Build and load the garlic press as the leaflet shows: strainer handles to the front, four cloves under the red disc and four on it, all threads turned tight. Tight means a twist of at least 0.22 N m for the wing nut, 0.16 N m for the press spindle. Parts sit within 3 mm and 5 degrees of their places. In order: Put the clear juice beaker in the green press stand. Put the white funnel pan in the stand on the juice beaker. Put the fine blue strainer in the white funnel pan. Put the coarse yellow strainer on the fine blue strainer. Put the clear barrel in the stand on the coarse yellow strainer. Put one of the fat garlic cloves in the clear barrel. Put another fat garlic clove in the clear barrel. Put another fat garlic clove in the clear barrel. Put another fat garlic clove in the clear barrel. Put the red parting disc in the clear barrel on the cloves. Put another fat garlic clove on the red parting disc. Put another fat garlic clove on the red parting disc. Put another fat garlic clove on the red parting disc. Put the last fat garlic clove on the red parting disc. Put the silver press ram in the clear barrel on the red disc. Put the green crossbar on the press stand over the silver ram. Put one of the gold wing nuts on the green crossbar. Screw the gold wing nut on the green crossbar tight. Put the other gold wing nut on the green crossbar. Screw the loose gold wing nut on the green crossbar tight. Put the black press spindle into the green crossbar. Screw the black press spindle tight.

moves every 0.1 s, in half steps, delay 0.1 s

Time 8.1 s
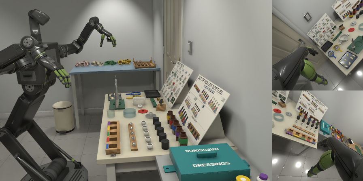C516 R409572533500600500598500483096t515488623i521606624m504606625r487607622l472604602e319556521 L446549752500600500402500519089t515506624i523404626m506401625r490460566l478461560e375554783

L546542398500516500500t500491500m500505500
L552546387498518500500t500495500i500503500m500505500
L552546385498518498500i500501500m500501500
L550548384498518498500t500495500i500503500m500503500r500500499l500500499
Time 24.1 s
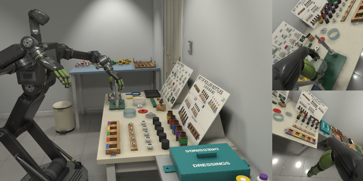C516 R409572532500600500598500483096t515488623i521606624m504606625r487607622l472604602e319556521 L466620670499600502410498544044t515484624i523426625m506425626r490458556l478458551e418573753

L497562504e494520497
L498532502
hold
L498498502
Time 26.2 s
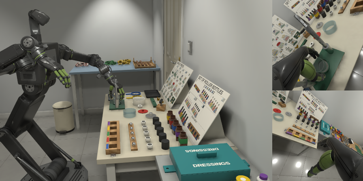C516 R409572532500600500598500483096t515488623i521606624m504606625r487607622l472604602e320556521 L466631669498600502410498544064t515493624i524414625m506414626r490460563l478460557e417579752

L508400501t500506500i500494500m500494499r500500502
L523398506t500517499i500483500m500482499r500500502l501500501
L545410511498500500500t500519499i500484500m500481500r500500502e514456498
L574440519498502500500
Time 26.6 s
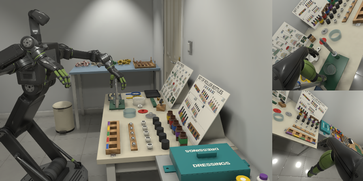C516 R409572532500600500598500483096t515488623i521606624m504606625r487607622l472604602e320556521 L470611670499600502410498544086t515503624i524402626m506402625r490460565l479460559e420571752

L601470526498502500500i500495499
L613502529498502498500
L615522530
L607534531499502496500
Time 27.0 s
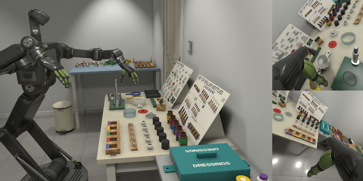C516 R409572532500600500598500483096t515488623i521606624m504606625r487607622l472604602e319556521 L492607675498600501411498545096t515512623i524396625m506394626r490460566l479460559e424567748

L593538526
L560544519499500496500
L525544510
L505528505
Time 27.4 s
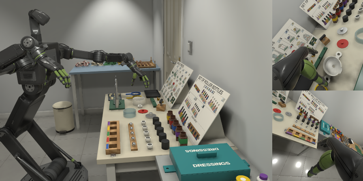C516 R409572532500600500598500483096t515488623i521606624m504606625r487607622l472604602e319556521 L509615679499600500411499546096t515512623i524396625m506394626r490460566l479460559e428570739

hold
hold
hold
hold
L498502502
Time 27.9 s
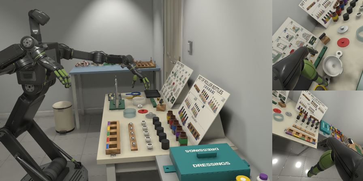C516 R409572532500600500598500483096t515488623i521606624m504606625r487607622l472604602e319556521 L509618679500600500411500546096t515512623i524396625m506394626r490460566l479460559e428572739

L491520491e501504496
L487542480500502500500e502512490
L484552475
L485554478500502500500
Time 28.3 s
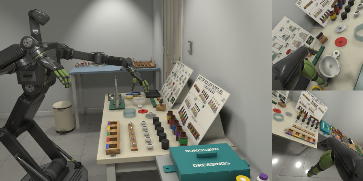C516 R409572532500600500598500483096t515488623i521606624m504606625r487607622l472604602e319556521 L508624676500600500412500547096t515512623i524396625m506394626r490460566l479460559e428573738

L490548486
L494544497
L498538502
L498534502t500491502i500505501m500505500
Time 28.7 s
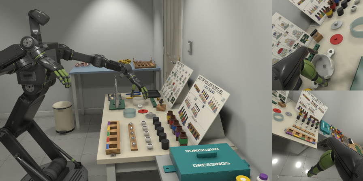C516 R409572532500600500598500483096t515488623i521606624m504606625r487607622l472604602e319556521 L506635673500600500412500548096t515512623i524396625m506394626r490460566l479460559e427578735

L500520502i500505501
Lt500492501i500501500
L497504504t500498501i500497499m500504500
Lm500504500
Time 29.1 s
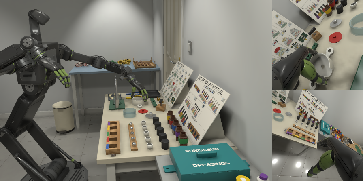C516 R409572532500600500598500483096t515488623i521606624m504606625r487607622l472604602e319556521 L506638673500600500412500548095t515509624i524399626m506399626r490460566l479460559e427580734

Lm500504500
Lm500504500
Lt500494502i500499500m500501500
Lt500485503i500504501m500505500r500500498l500500499
Lt500476504i500509502m500509500r500500497l500500497
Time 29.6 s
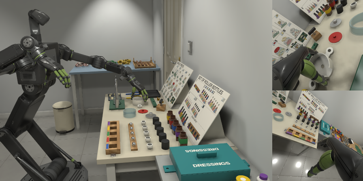C516 R409572532500600501598500483096t515488623i521606624m504606625r487607622l472604602e319556521 L506638673500600500412500548096t515510624i524398625m506402625r490460566l479460559e427581734

Lt500474504i499510502m500511500
L499498504t500476504m500512500r500500497
L500474502m500513500r500500497l501499498
L498444502l501499498
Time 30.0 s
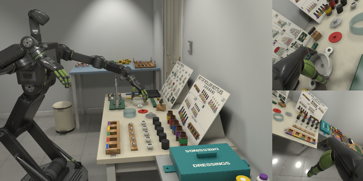C516 R409572532500600501598500483096t515488623i521606624m504606625r487607622l472604602e319556521 L506638673500600500412499548091t515506625i523400626m506401625r490460562l479460556e427580734

L496414501r500500497l500499498
L492398501e507454517
L482390499r500499497l500500498e505450521
L470392497e501456522
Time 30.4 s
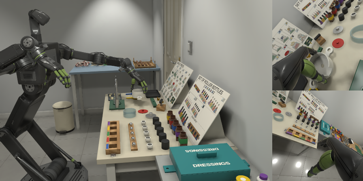C516 R409572532500600500598500483096t515488623i521606624m504606625r487607622l472604602e319556521 L505619673500600500412500548091t515506625i523400626m506401625r490460559l479459554e428574738

L456394495t500479503r500499498l500499498e496458526
L442394493498500502500
L426400493r499499499
L418406494
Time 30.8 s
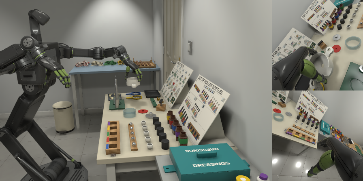C516 R409572532500600500598500483096t515488623i521606624m504606625r487607622l472604602e319556521 L494597672501600500412501547091t515506625i523400626m506401625r490459557l478458552e427564743

L412410493
L410414490t499479503m500514500r500499499l500500499
L412440491
L422474494e492484513
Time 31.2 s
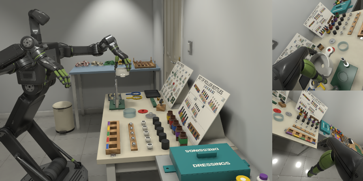C516 R409572532500600500598500483096t515488623i521606624m504606625r487607622l472604602e319556521 L476579670501600500412501547091t515506625i523400626m506401625r490458556l478458551e424557749

L450510496499502504500e492498511
L478532501e492512511
L494526501
L500510502
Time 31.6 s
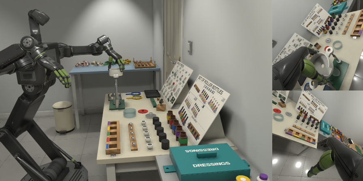C516 R409572532500600500598500483096t515488623i521606624m504606625r487607622l472604602e320556521 L467582669500600500412500548091t515506625i523400626m506401625r490457556l478458551e423557752

hold
hold
hold
L495502503
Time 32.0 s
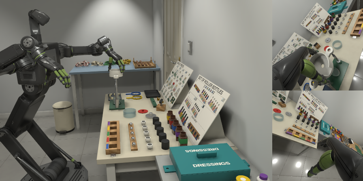C516 R409572532500600500598500483096t515488623i521606624m504606625r487607622l472604602e320556521 L467583669500600500412500548091t515506625i523400626m506401625r490457556l478458551e422557752

L495506505502500500500
L495508505
L495508505502500498500
L495508505
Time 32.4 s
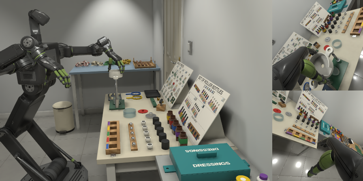C516 R409572532500600500598500483096t515488623i521606624m504606625r487607622l472604602e319556521 L466584670500600501412499548091t515506625i523400626m506401625r490457556l478458551e422558752

L495508505
L497508504t500480503i500508502
L498508502
L498508502
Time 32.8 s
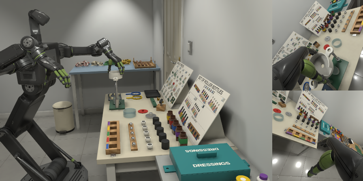C516 R409572532500600500598500483096t515488623i521606624m504606625r487607622l472604602e320556521 L466587670500600501412499548091t515506625i524400626m506401625r490457556l478458551e422559753

L498510502
L500510502
L498508502500500500500
L497508504
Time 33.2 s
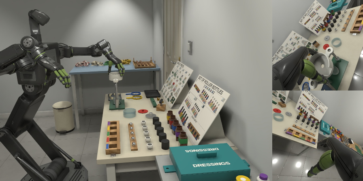C516 R409572532500600500598500483096t515488623i521606624m504606625r487607622l472604602e320556521 L466589670500600501412499548091t515506625i524399626m506401625r490457556l478458551e421560753

L497508504
L498508502
L498508502
L498510502
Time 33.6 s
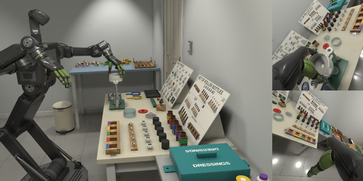C516 R409572532500600500598500483096t515488623i521606624m504606625r487607622l472604602e320556521 L466591670500600502412499548091t515507625i524399626m506401625r490457556l478458551e421561753

L498510502
L498508502t501481503i499509502
L500508502
L500508502
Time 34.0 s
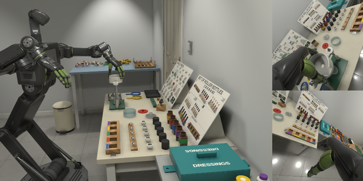C516 R409572532500600500598500483096t515488623i521606624m504606625r487607622l472604602e320556521 L466594670500600502412499548091t515507625i524400626m506401625r490457556l478458551e421562753

L497508504
hold
L498500502
hold
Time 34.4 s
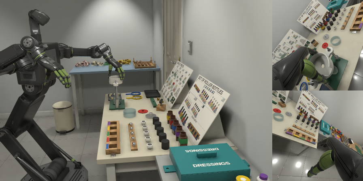C516 R409572532500600500598500483096t515488623i521606624m504606625r487607622l472604602e320556521 L466596670500600501412499548091t515507625i523400626m506401625r490457556l478458551e420563754

hold
L497518504
L497540504
L497550504
L497550504
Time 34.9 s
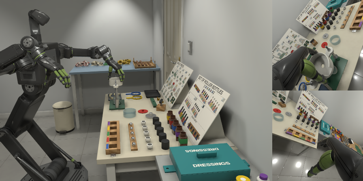C516 R409572532500600501598500483096t515488623i521606624m504606625r487607622l472604602e319556521 L466600670500600501412499548091t515507625i524400626m506401625r490457556l478458551e420565754

L497550504e494518501
L497550504e496512499
L497544506502500500500e496514499
L497538506
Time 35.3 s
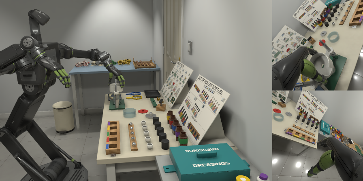C516 R409572532500600500598500483096t515488623i521606624m504606625r487607622l472604602e319556521 L466611670500600501412499548091t515507625i524400626m506401625r490457556l478458551e418569754

L495532503
L495528503t499486503i499507502m500511501
L497516506t500495501i500502501m500504500
L497506504t500501500i500499500m500499500
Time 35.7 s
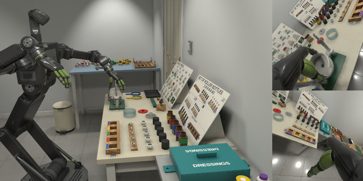C516 R409572532500600500598500483096t515488623i521606624m504606625r487607622l472604602e319556521 L466619670500600502412499548092t515506625i524399626m506401626r490457556l478458551e418572754

Lt500503499i500499500m500497500
Lt500503499m500497500
hold
Lm500499500
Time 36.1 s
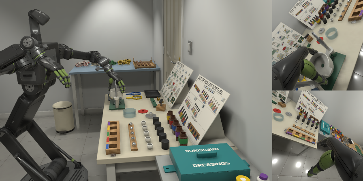C516 R409572532500600500598500483096t515488623i521606624m504606625r487607622l472604602e319556521 L466620670500600502412499548096t516509624i524396625m506398626r490457556l478458551e417573754

hold
hold
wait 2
Li499501500
hold
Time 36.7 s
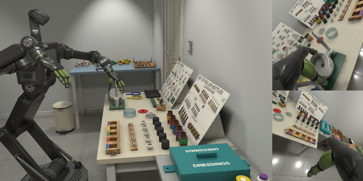C516 R409572532500600500598500483096t515488623i521606624m504606625r487607622l472604602e319556521 L466620670500600502412499548096t516510624i524396625m506397626r490457556l478458551e418573754

hold
hold
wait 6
L498468502
L500436502
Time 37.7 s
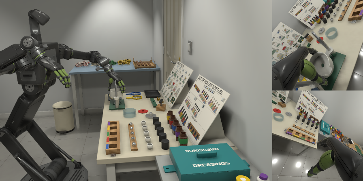C516 R409572532500600500598500483096t515488623i521606624m504606625r487607622l472604602e319556521 L466619670499600502412498548096t516510624i523396625m506397626r490457556l478458551e418573754

L500408502i500499500m500497500r500501501l500501501
L501394504t500501500r500503503
L504390515498504500500t500502500i501499500r500502506l501502505e505446507
L512396530498512500500t499491501i500507501m500505500r500501509l501502508e496450516
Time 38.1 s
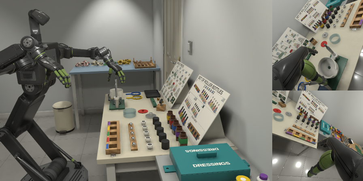C516 R409572532500600500598500483096t515488623i521606624m504606625r487607622l472604602e319556521 L466599671500600502412499548096t516511623i523395625m506394626r490460558l478459552e419566754

L522426566498528500500t499489501i500511501m500512500e470470540
L531466600498540502500t500486501i500512500e449486557
L536504619498546500500i500510499m500511499
L536532621498548498500i500511500m500511500
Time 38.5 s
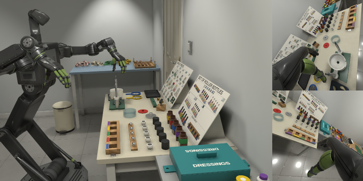C516 R409572532500600501598500483096t515488623i521606624m504606625r487607622l472604602e320556520 L471587686500600501426499567078t515500625i523408625m506405626r490460566l479461559e414558762

L536546619500548500500i500512500m500512500
L536548619500548500500t499499498i500513500m500512500
L537550617500550498500t499492499i500512500m500512500
L535552615500548498500t500490500i500510500m500512500
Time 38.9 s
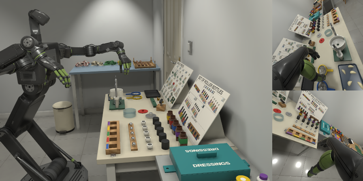C516 R409572533500600500598500483096t515488623i521606624m504606625r487607622l472604602e320556521 L480597712500600501455499589059t515495625i523423625m506420625r490460566l478461559e406561768

L531560604500544500500t500489500i500505500m500505500
L525572591500538500500t500489500i500503500m500505500
L516582565502528498500t500489500
L510584540502518498500t500497499i500504499m500505499
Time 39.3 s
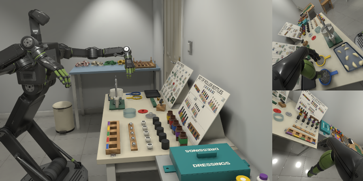C516 R409572533500600500598500483096t515488623i521606624m504606625r487607622l472604602e320556521 L486611732499600499484501599037t515481625i523430625m506429625r490460566l478461559e411566763

L503572521t500497500i500501500m500501500
L499554508504502499500t500495499i500502500m500503499e508514489
L497530504t501487497i500505499m500505498r500500497l501500498e503506496
Lt500499500i500499500m500499500r500500501l501500500e502502498
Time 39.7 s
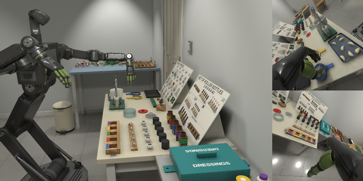C516 R409572533500600500598500483096t515488623i521606624m504606625r487607622l472604602e319556521 L488626736500600500490500599028t515475624i523433625m506433625r490460566l479461559e415571758

Lr500500501
Ll500500501
hold
hold
L498496498
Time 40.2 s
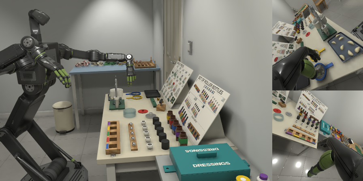C516 R409572533500600500598500483096t515488623i521606624m504606625r487607622l472604602e319556521 L488626736500600500490500599029t515475624i523431625m506431625r490460566l479461559e415571758

hold
hold
hold
L486528498500504500500
L472556496500506500500
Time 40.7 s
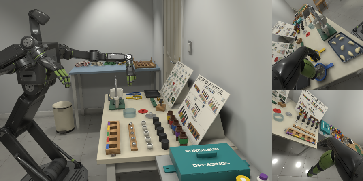C516 R409572533500600500598500483096t515488623i521606624m504606625r487607622l472604602e319556521 L488626736500600501490500599030t515476624i523431625m506431625r490460566l479461559e415571758

L472566498500506500500
L480558499
L488546498
L496532499
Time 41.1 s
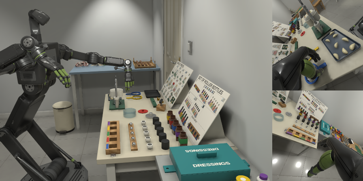C516 R409572533500600500598500483096t515488623i521606624m504606625r487607622l472604602e319556521 L483639735500600500493500600030t515476624i523431625m506431625r490460566l479461559e412577758

L498516500
L498504502
hold
hold
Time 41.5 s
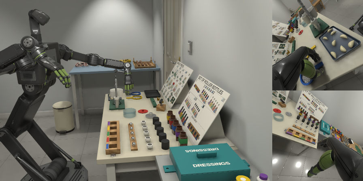C516 R409572533500600500598500483096t515488623i521606624m504606625r487607622l472604602e319556521 L483644735500600500493500600030t515476624i523431625m506431625r490460566l479461559e412579757

hold
L500502500
L500506500
L498506500
L498506502
